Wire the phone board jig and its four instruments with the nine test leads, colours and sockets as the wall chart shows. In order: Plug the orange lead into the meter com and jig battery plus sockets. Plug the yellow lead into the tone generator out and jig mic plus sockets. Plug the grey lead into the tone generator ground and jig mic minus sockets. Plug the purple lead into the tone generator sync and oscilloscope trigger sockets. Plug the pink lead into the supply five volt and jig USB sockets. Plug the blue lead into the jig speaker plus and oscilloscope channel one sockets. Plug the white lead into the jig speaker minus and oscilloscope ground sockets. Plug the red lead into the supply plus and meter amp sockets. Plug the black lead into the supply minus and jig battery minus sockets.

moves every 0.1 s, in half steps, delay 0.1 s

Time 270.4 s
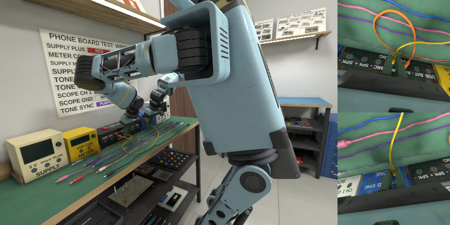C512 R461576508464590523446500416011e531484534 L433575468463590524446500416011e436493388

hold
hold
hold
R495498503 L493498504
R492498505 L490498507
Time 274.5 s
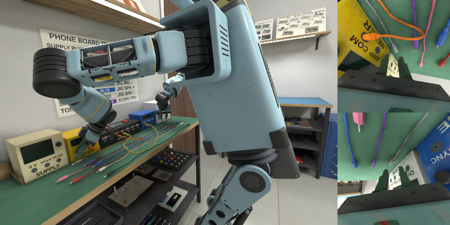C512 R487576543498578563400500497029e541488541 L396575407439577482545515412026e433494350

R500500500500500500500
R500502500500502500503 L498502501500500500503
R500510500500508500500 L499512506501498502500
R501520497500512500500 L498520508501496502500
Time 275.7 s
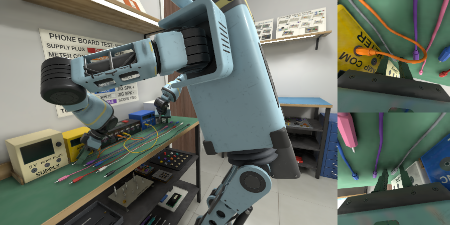C512 R487584543503578563400500505032e538494538 L395582408438576481546516413029e434499353

hold
R500506500497500499468 L501506502502500499471
hold
hold
hold
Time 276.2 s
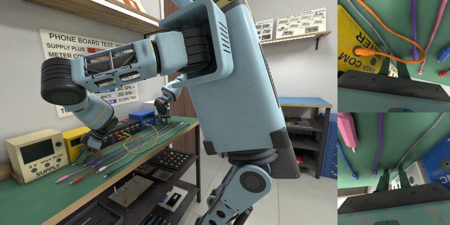C512 R487584543504578563400501505014e538494538 L396582408438576481546516413012e434499354

hold
hold
R504492483 L517488508
R505476463500498500500 L537470517500502500500e495482503
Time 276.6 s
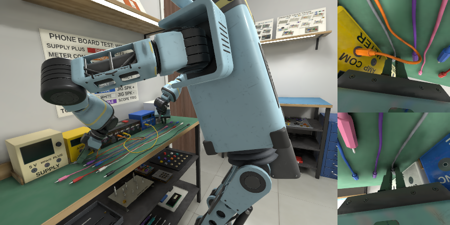C512 R487584543504578562400501505011e538494538 L396582408438576481546516413011e434499353

R495456458501486502500 L545446533499510498500e494470509
R490452459500476500500 L549436550496520498500e494466516
R486454467500470500500 L547438562494528499500e496468527
R483462470502466499500 L549452573494534499500e496476534
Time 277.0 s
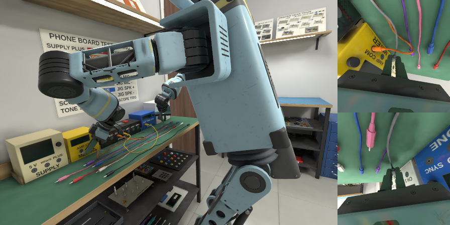C512 R486575533495578562400500492011e538487539 L406570416437577487536514408011e432492357

R480468473502464499500 L550472577496536498500e497486543
R480476470500464500500 L554492577494538499500e499496550
R480482473500464500500 L552498576496538500500e501498554
R480488473500464500500 L551500579496538500500e503498556
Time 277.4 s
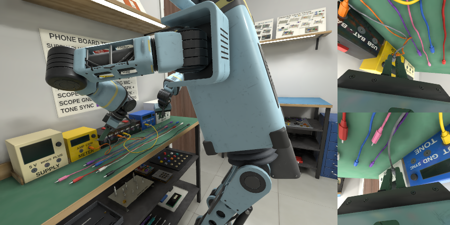C512 R482568527478578559406500466011e539482539 L417565433436577501510510401011e432490367

R482496471500464500500 L553502578496538500500e505500556
R482496471501464502500 L552500576496536500500e507500555
R482498471500464500500e500486500 L552502576496536500500e510500556
R482502471500466500500 L552502576496538500500e511500555
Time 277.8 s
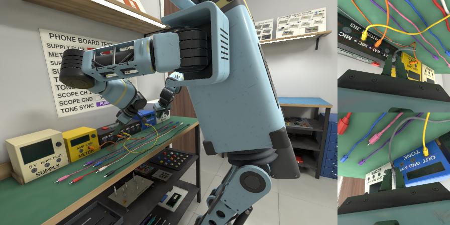C512 R478567522465577553417500444011e539480540 L428565448437576515485506401011e433490377

R482502471500466500500e510504505 L550500577497538502500e515496552
R481506474500466500500e519520511 L550504575497536502500e518500553
R480516480498468501500e513522509 L543514570497532502500e518506550
R479530485498472501500e508530505 L529528560497526502500
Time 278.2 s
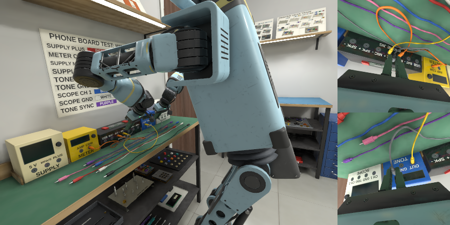C512 R473568515451577540437500422011e541482541 L440566467443576530455502411011e437490392

R482538495500484500500e507544503 L511538538498516501500
R487538501e502542499 L496540517
R495526503 L495528503
L498508501502500499500
